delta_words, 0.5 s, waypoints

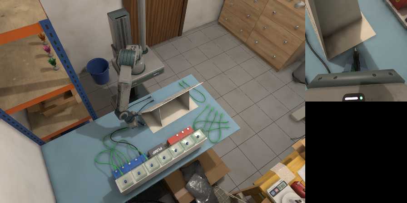R -66 1244 593, 50 86 8, 15 0 -99, 17. Base. Camera 1266, 2 84 53, 100 -2 0

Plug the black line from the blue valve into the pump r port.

R right 8 down 6 away 1 tipaway 0 B500500500
